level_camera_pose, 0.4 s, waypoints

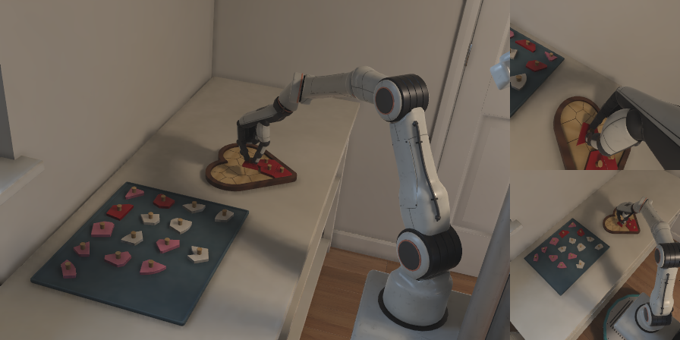R 57 912 1644, -1 100 -3, -87 1 50, 0, tips 22 52 177, 23 82 178, 9 63 91, -15 60 81, -31 59 74. Base. Camera 1775, 4 50 86, 100 -7 0
R514728661499600497413501550000t500500500i500500500m500500500r500500500l500500500 B500500500

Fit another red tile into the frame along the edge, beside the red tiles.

R521728684499600497403499526000t501507498i501494498r501500500l501500500
